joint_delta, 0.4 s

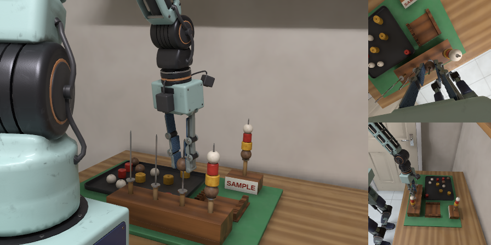R joints -23 19 -27 125 12 29 4, 453 -23 998, 16 -5 -99, -28 -96 1, 29. Torso joints 424. Base. Camera -258 -327 1256, 90 39 -22, 40 -92 3

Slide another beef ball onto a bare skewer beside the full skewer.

R542560546516559423448498 B500500500
